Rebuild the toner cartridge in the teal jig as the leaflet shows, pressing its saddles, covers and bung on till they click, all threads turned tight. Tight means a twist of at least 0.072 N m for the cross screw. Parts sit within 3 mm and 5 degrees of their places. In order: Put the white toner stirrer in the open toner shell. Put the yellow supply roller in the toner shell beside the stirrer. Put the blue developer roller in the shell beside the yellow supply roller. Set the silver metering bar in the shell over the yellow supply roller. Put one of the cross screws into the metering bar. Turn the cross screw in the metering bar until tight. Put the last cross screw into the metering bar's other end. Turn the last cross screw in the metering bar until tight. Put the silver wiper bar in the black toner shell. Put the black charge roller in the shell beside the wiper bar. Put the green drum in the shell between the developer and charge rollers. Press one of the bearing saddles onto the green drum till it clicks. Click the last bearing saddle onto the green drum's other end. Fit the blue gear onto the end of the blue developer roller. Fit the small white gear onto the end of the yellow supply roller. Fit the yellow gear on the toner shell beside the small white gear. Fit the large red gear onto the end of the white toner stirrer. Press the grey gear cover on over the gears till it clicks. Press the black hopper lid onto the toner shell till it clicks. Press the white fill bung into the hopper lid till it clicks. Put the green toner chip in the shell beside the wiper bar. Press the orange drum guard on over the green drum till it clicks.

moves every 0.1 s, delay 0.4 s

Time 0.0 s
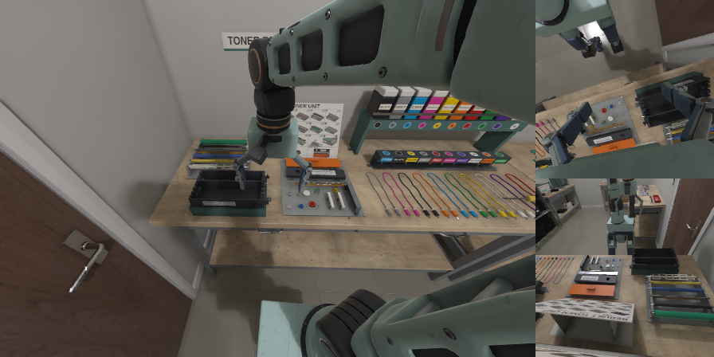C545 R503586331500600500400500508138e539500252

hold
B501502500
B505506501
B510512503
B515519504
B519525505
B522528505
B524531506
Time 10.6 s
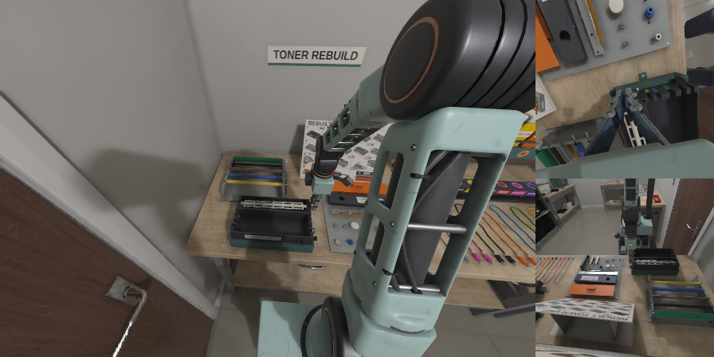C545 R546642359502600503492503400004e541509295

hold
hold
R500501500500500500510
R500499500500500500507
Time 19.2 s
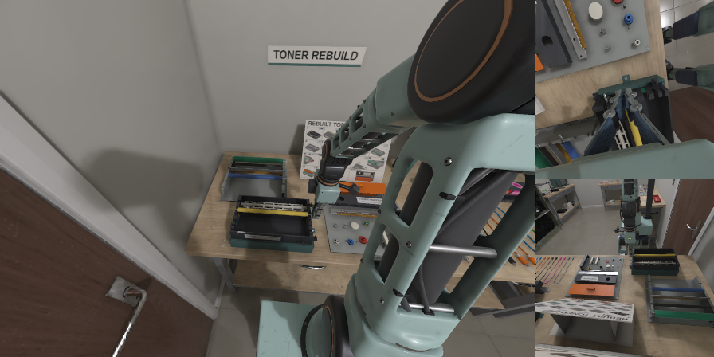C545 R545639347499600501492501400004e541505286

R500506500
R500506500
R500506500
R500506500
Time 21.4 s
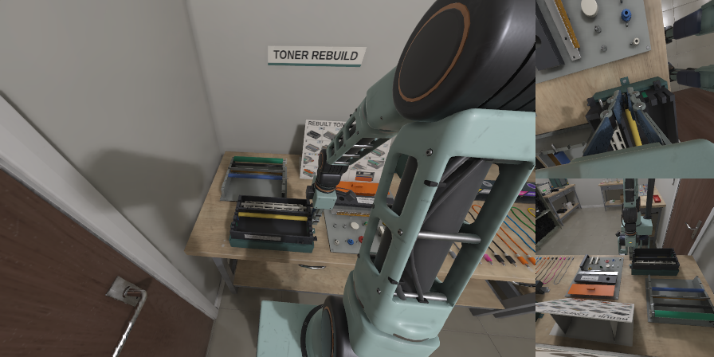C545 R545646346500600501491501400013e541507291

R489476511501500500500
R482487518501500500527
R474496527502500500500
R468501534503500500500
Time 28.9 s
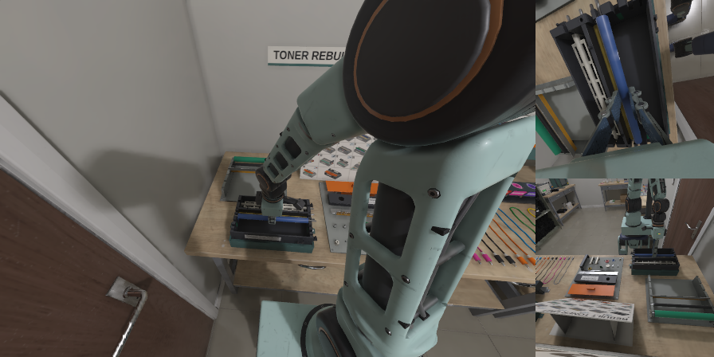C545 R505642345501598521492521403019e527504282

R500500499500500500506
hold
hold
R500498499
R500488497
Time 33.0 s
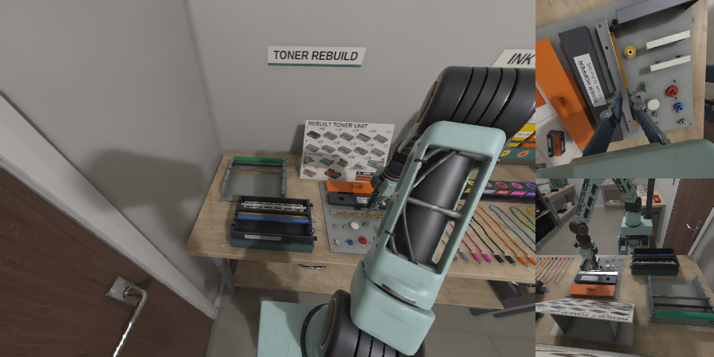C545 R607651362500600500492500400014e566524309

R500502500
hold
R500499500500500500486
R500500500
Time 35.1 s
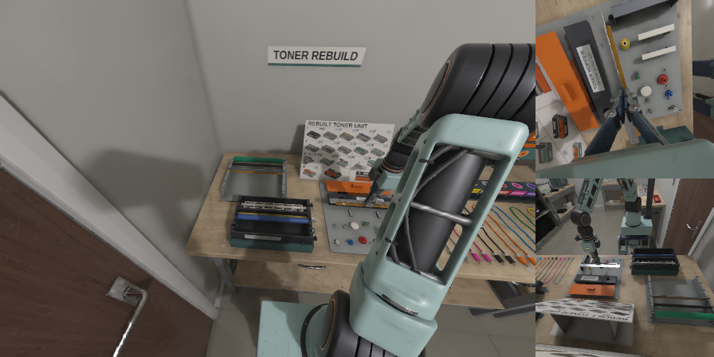C545 R599639361500600500492500400001e559517302

R447491494
R448491494
R447491494
R448491494
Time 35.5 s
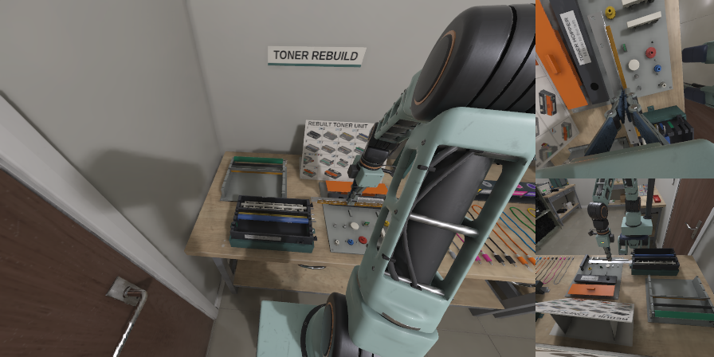C545 R578634359501600500492501400001e549510295

R448491494
R449491494
R447490494
R447490494
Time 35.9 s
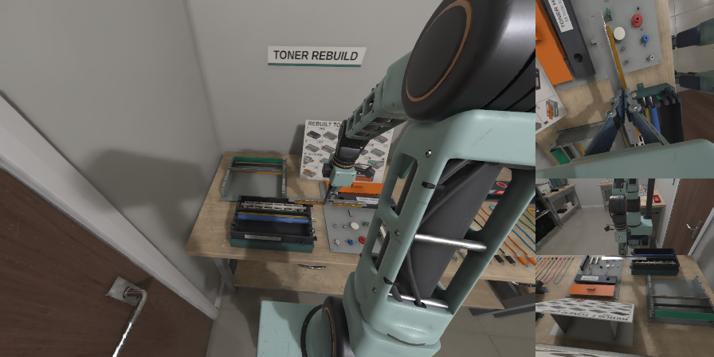C545 R555630356501600500491500400001e541506288

R447491494
R453494495
R457497495
R468507496e488502506
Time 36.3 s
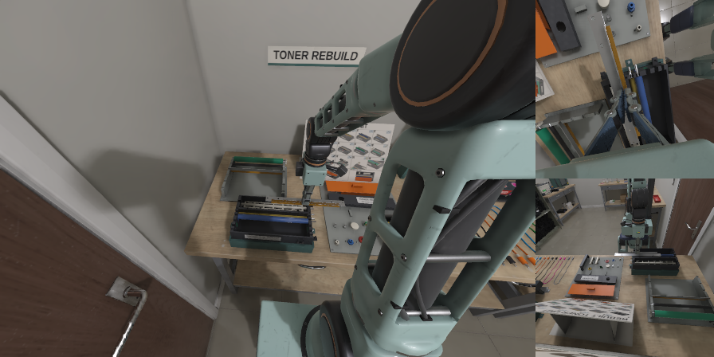C545 R532626353500600500491500400001e535504283

R479517497
R489522499500500500500
R497521500
R500513500
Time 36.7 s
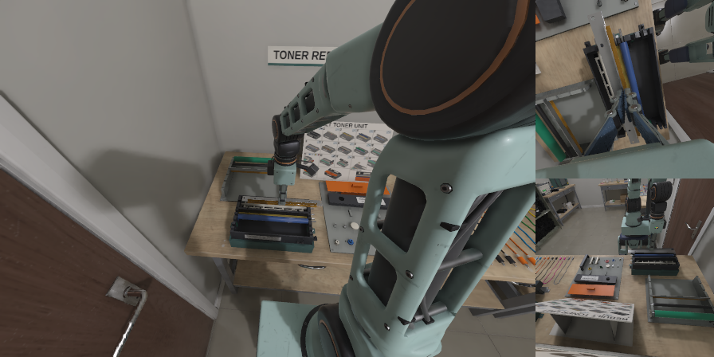C545 R511624351500600500492500400001e531504281

hold
hold
hold
R500504500
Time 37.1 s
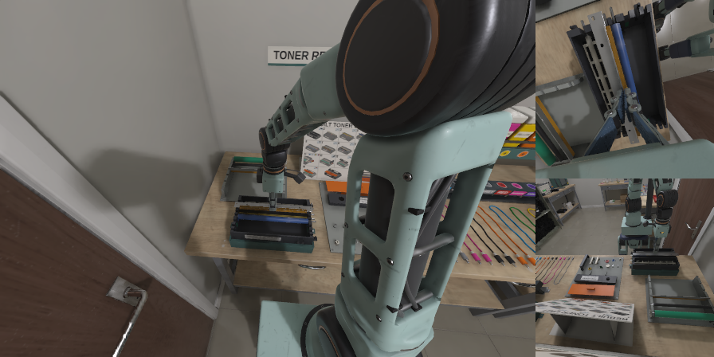C545 R505632350501600500492500400001e527506287

R500508500
R500509500
R500506500
R500505500
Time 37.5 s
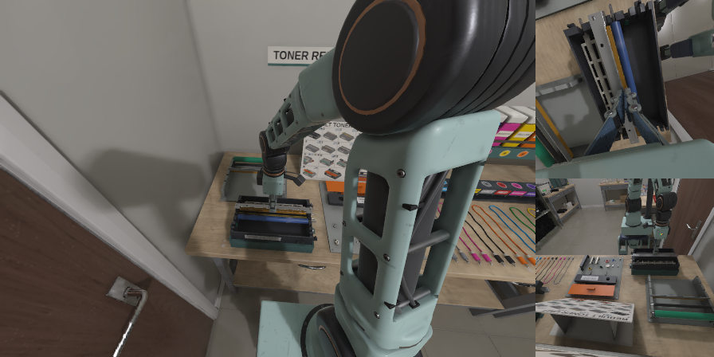C545 R505633350500600500492500400001e526506287

R500504501
R500502502
hold
R500500501
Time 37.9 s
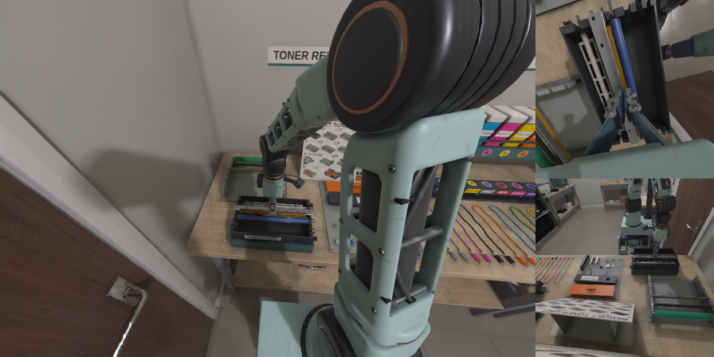C545 R505636350500600500492500400001e526507289

hold
R500500501501500500510
R500500501500500500508
hold
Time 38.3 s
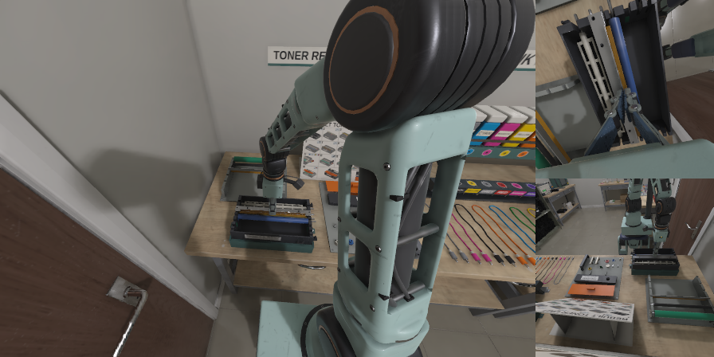C545 R505638351500600500492500400001e526508291

hold
R500498500
R500488500
R501478500
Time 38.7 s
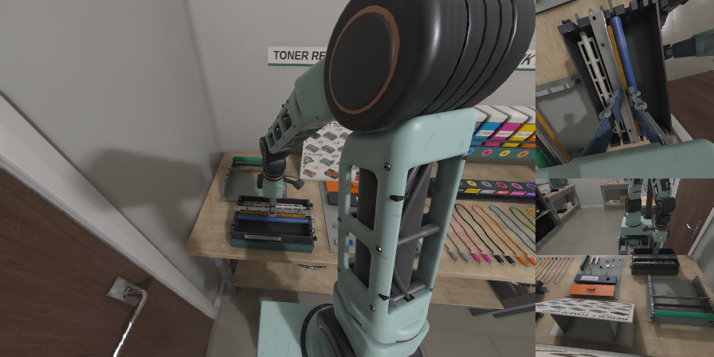C545 R505638351500600500492500400014e526508290

R505473500
R510474500500499500512
R519484500500497500500
R529495500500496500500
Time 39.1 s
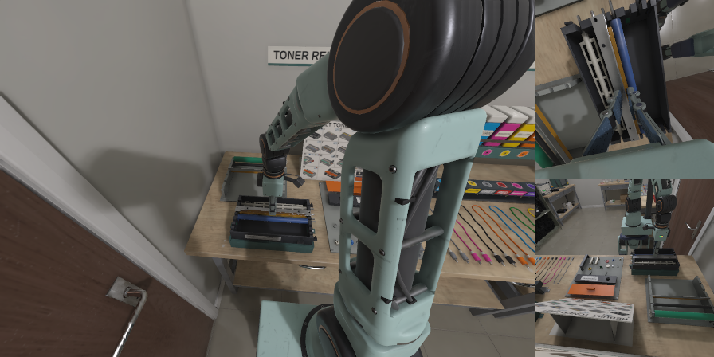C545 R505634351500600500492500400014e526507289

R539505499500496500500
R545511500500495500500
R550514499500495500500
R550514499500495500500
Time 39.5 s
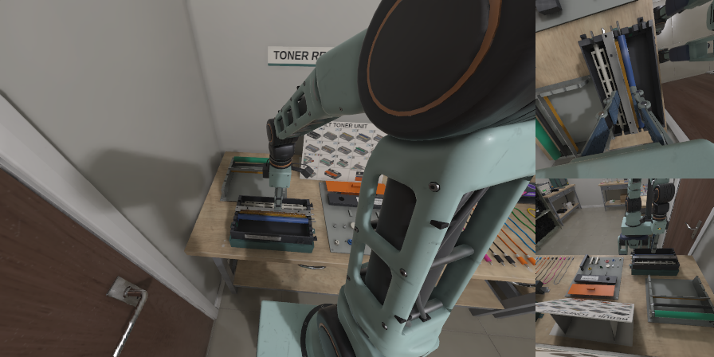C545 R511626351500600500495500400026e529504282

R551514499500494499500
R549514500500494499500
R549514500500494499500
R550514500500494499500
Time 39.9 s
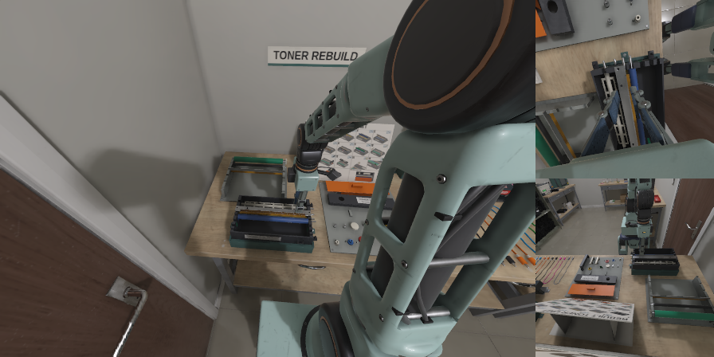C545 R531630350499600500502500400026e534504282

R548515500500495500500
R543517500500495500500
R533523500500496499500
R521528499
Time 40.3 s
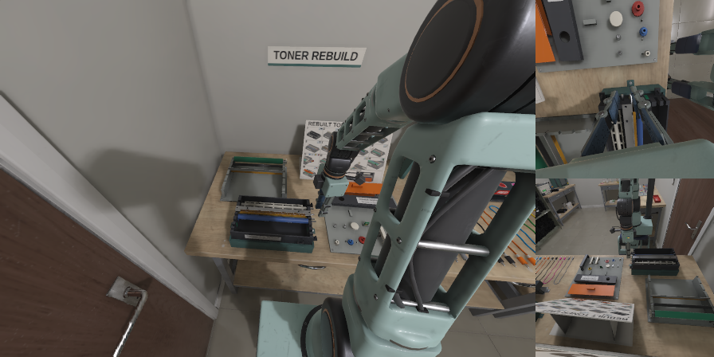C545 R553636350500600500511500401026e540506287

R510527500501499499500
R503522500
R500512500
R499505500
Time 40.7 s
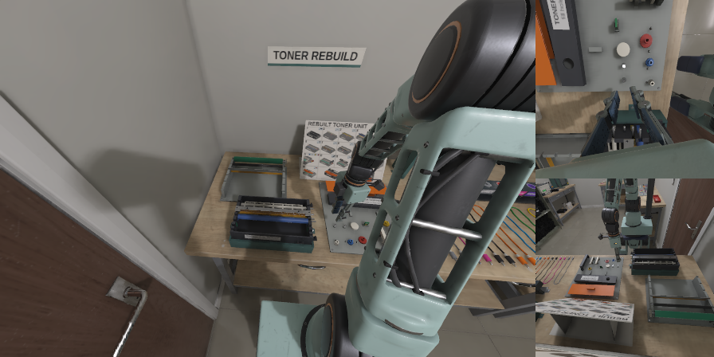C545 R569645350500600500517500401026e547509294

hold
hold
R500507500500500500492
R500514500e501507511
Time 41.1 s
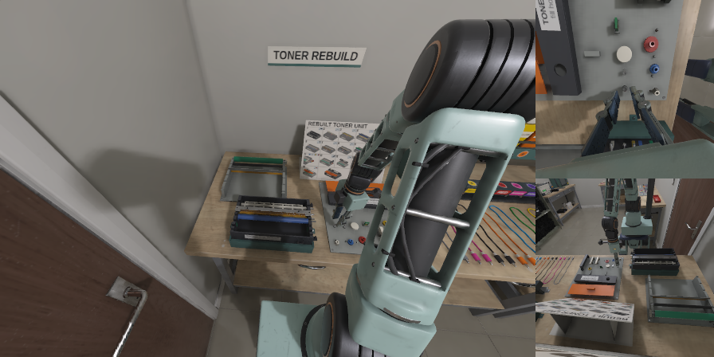C545 R571653350500600500518500402026e551513300

R500517500e501509512
R499514500e503507510
R500508499e503504506
R500503500500500501500e501502502
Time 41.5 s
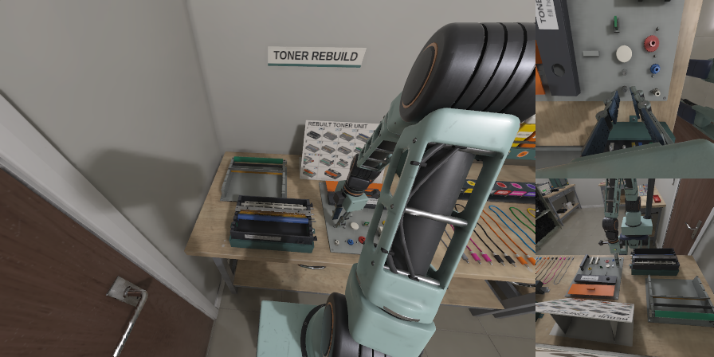C545 R571655350500600500518500402024e551514301

Re500501500
R500500500500500500500
hold
R500500500500500500489
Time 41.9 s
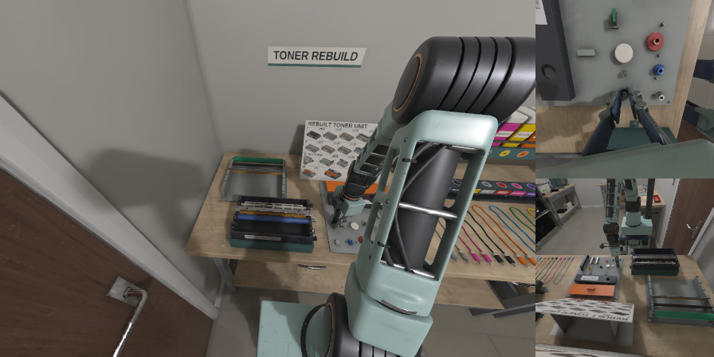C545 R571660350500600500518500402018e552517305

hold
hold
hold
hold
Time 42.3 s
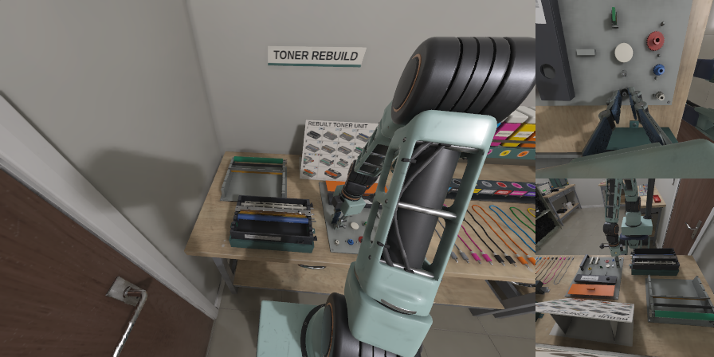C545 R571660350499600500518500402018e552517305

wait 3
R500487500
R500473500
R496462500500498500500
R491457500500494500500
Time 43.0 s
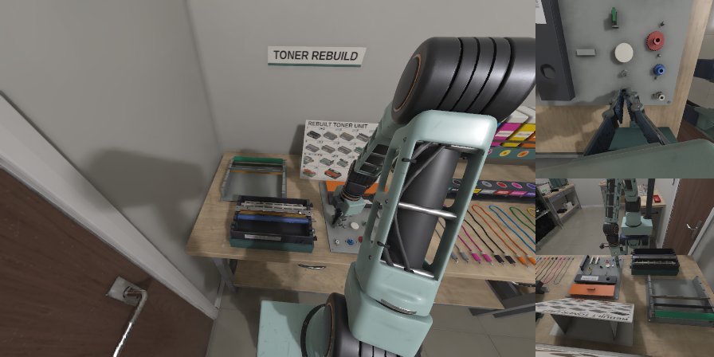C545 R571660350499600500518500402008e552517305

R480461502500487500500
R469470502499480500500
R457479503499473500500
R450484504500468500500
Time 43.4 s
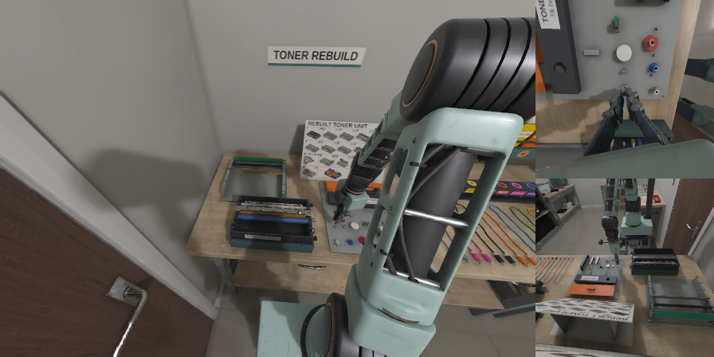C545 R570650350499600500519501402008e549512298

R447488503500467500500
R446488503500466500500
R446488504500466501500
R447487504500466501500
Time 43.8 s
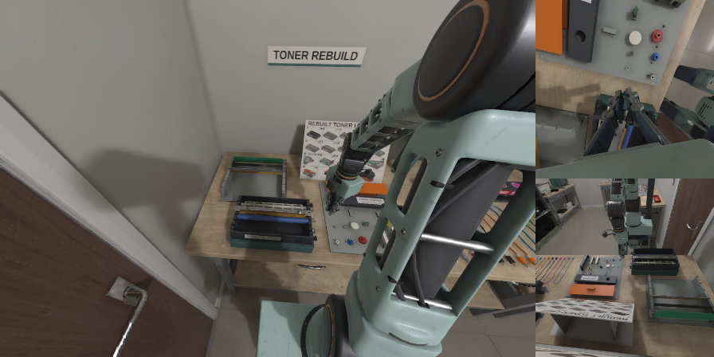C545 R557636351500600500546500411008e543506288

R447487504499466501500
R447488504500466501500
R448488504500467501500
R447488503500467500500
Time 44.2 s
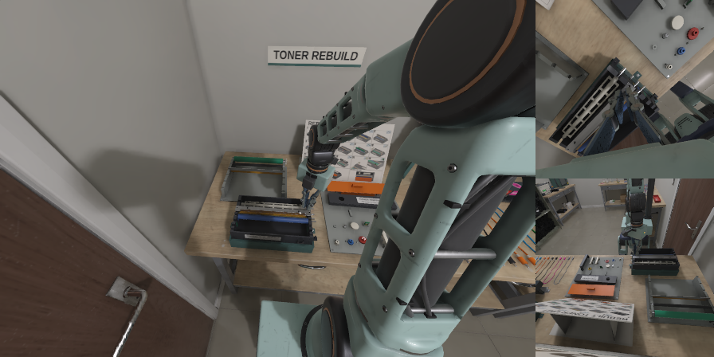C545 R534630352500600501583500445008e538505284

R446487504500466500500
R447488504500466501500
R452489503499469501500
R454490503499471501500e500510523
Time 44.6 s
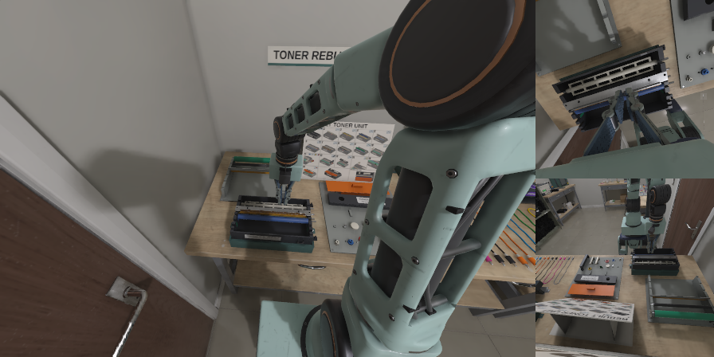C545 R511625354500600500600500493008e534505285

R458495503500473501500e510514531
R464502503500477501500e513518535
R471513502500482501500e510521536
R480526502500488501500e508523535
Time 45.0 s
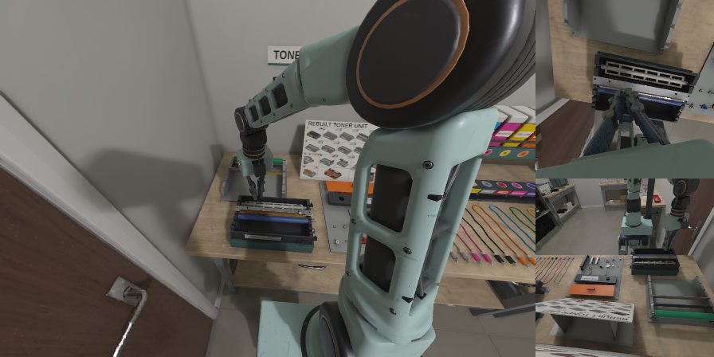C545 R488619356501600500591500542008e530507291

R490531501500494501500e507521529
R497529500e505516520
R500519499e502508509
R500509499501500500500e501503503
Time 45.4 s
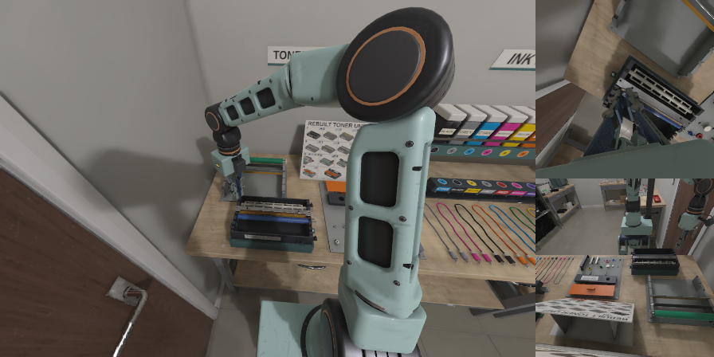C545 R472620357501600500571500571008e534515306

hold
hold
hold
R501501500
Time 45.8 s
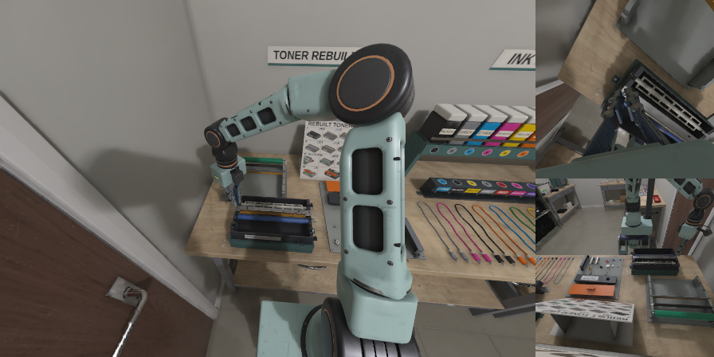C545 R470632357500600499567500574008e536522315

R501504500
R500505500
R500506499
R500506499
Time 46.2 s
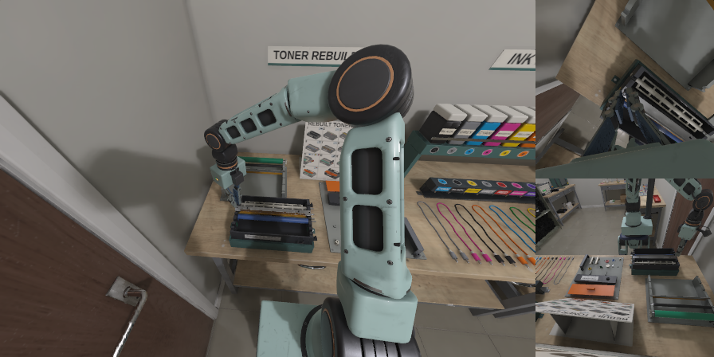C545 R470632357500600500567500575008e536522315

R501506500
R500505500
R500506500
R500506500
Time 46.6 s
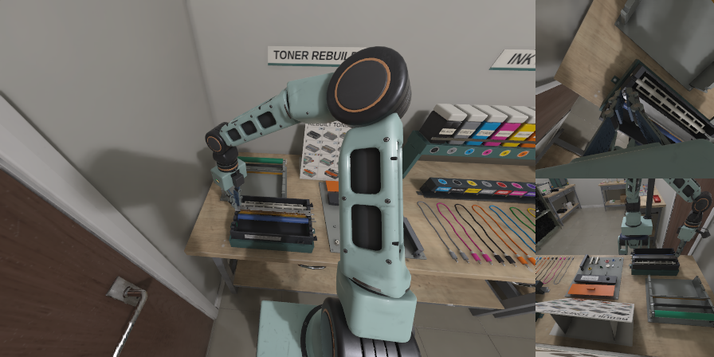C545 R470635357500600500567500575008e536523316

R500505501
hold
R500500500
hold
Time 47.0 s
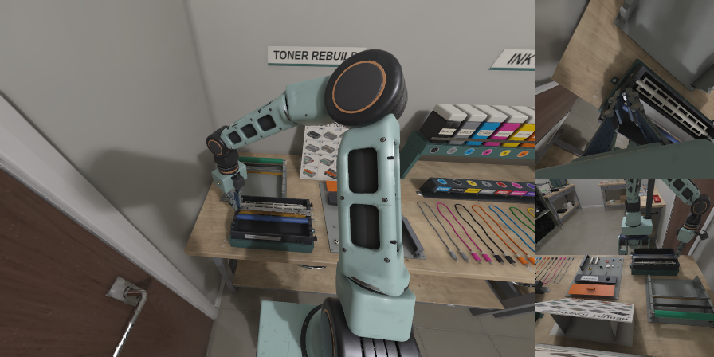C545 R470637357500600500567500574008e535524317

hold
hold
hold
hold
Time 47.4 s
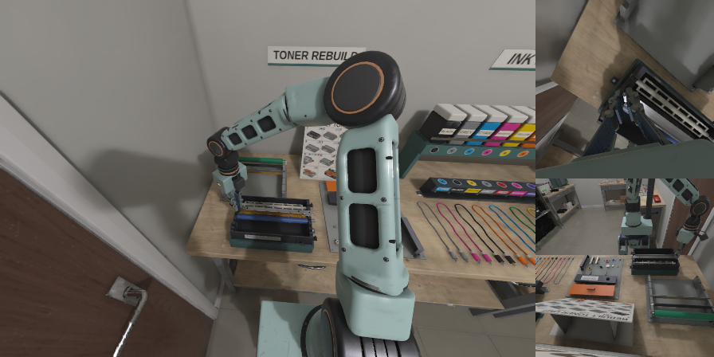C545 R470638357500600500567500574008e535524317

R500500500500525500500
R499500501501549500500
R499500501501559500500
R500501501501560500500
R500501501500561500500
R500501501500561499500
R501501501501560499500
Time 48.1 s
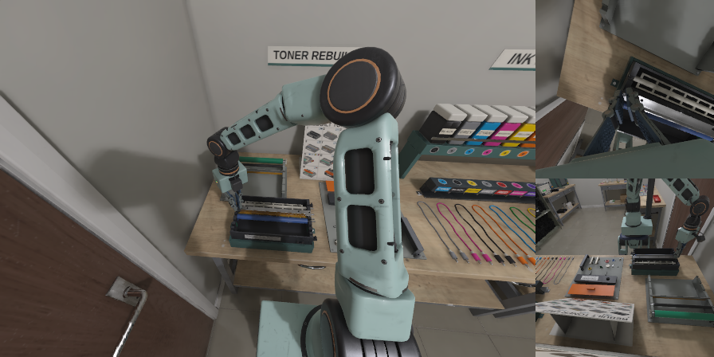C545 R470638357500600500588500547008e532522315

R501501501501560499500
R501501501501559500500
R501501501500559500500
R501501500500559499500
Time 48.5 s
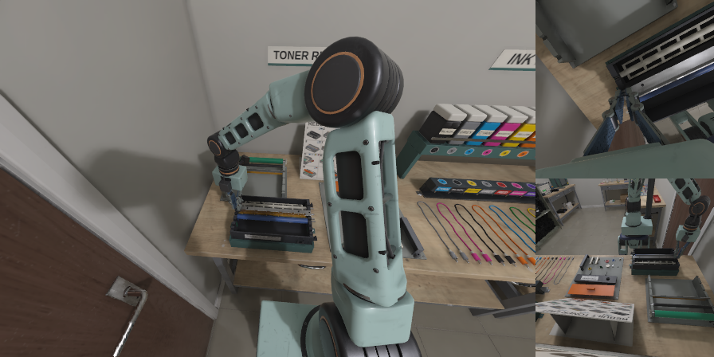C545 R470638357500600500592500460008e526519310

R502501500500559499500
R502501500501560499500
R502501500501561499500
R501501500500559500500
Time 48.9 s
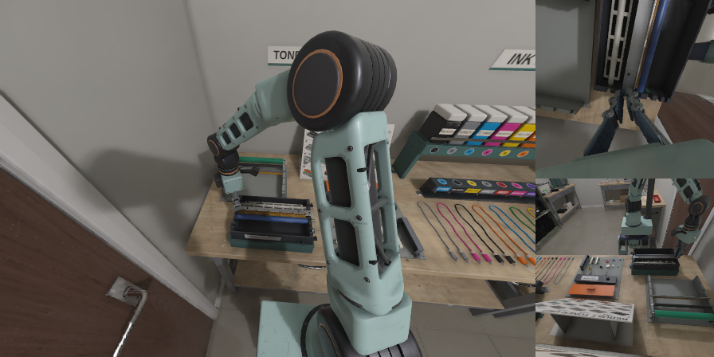C545 R470638357500600500526500403008e520517306

R501501499500559500500
R501501499500559499500
R500501499500556499500
R500501499500534500500
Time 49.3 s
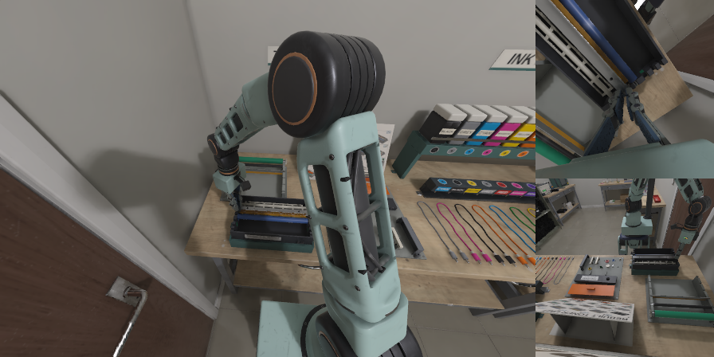C545 R470638357500600501440501420008e514516302

R500501499500513500507
hold
hold
hold
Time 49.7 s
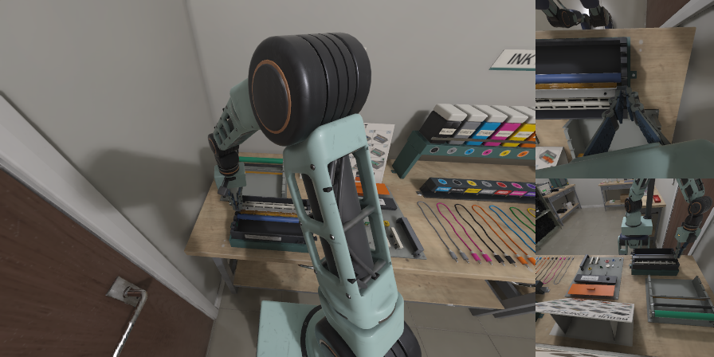C545 R470638357500600500400500493008e509515298

hold
R500502500
R500503500
hold
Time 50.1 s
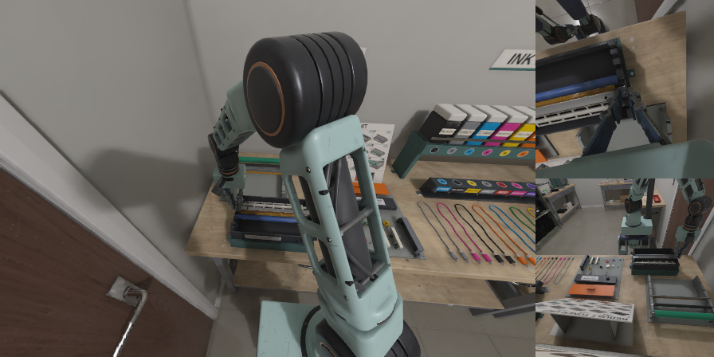C545 R470638357500600500400500505015e508515298

hold
R500497500500474500500
R500491500500450500500
R500488500500440500500
R500490500499440500500
R499495501499441500500
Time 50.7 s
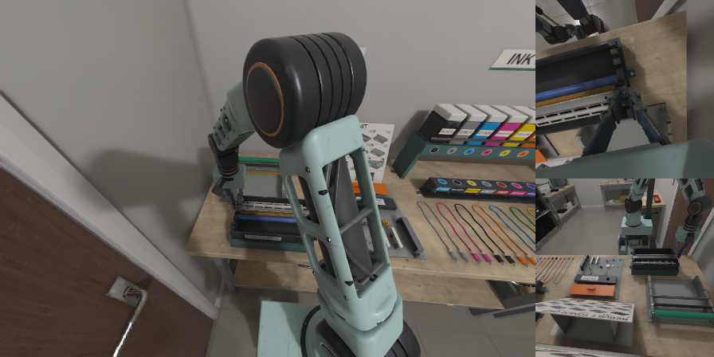C545 R470638357500600500400500505015e508515298

R500499501499440500500
R500500500499440500500
R500500500500440500500
R500500500500441500500
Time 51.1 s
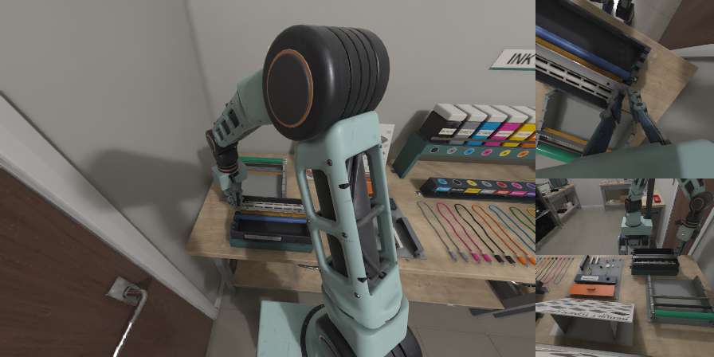C545 R470634357501600501428501431015e514514299

R500500500499441500500
R500500500499441500500
R500501500499441500500
R500501499499439500500
